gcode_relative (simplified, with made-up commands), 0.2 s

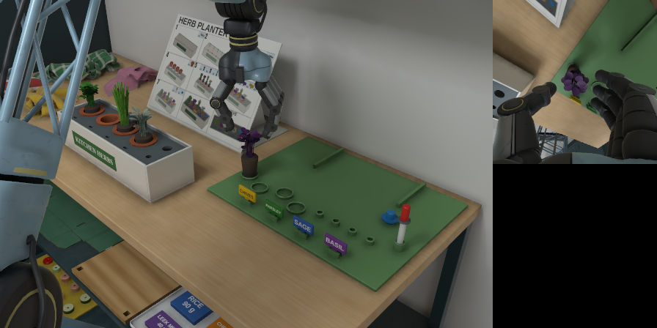R 791 -60 152, 1 -6 -100, 13 -99 6, 68, tips 0 -47 176, 30 45 179, 0 45 178, -30 45 178. Base. Camera -190 -374 662, 81 27 -51, 31 -95 0

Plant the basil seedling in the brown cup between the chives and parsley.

G91 G1 X-0.8 Y-0.2 Z-12.3 A0.0 B0.0 C0.0 S68.7
